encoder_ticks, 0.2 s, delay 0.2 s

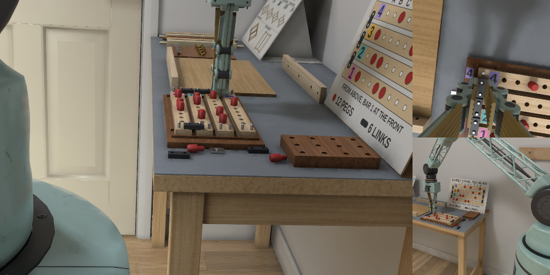R joints 20 54 79 0 47 69, 901 -314 51, 0 0 -100, -100 -2 0, 13. Torso joints 105. Camera -285 -147 327, 94 -12 -32, -10 -99 6
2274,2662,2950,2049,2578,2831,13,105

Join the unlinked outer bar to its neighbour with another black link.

2274,2662,2950,2049,2578,2832,28,105
